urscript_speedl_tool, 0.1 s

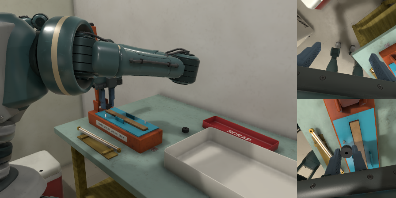R -153 350 895, -1 100 0, 76 1 65, 25. L -423 270 1050, 0 100 0, 99 0 -12, 110. Base. Camera 462, 0 34 94, 100 0 0

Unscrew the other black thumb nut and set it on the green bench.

speedl(in_tool([-0.091, 0.083, -0.010, 0.00, 0.01, 0.68]), a=5) # right
rq_move(230) # right
speedl(in_tool([0.000, 0.000, 0.000, 0.00, 0.00, 0.00]), a=5) # left
rq_move(0) # left
set_base([0.000, 0.000, 0.00])
